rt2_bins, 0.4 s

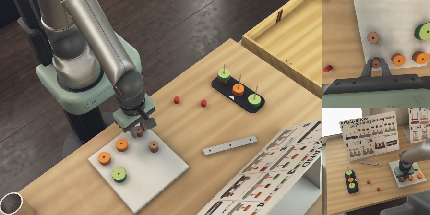R 381 -3 852, 0 0 -100, 0 -100 0, 25. Camera 905 -278 1781, -48 33 -81, 65 76 -7

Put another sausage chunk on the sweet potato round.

0 132 141 165 128 128 128 205
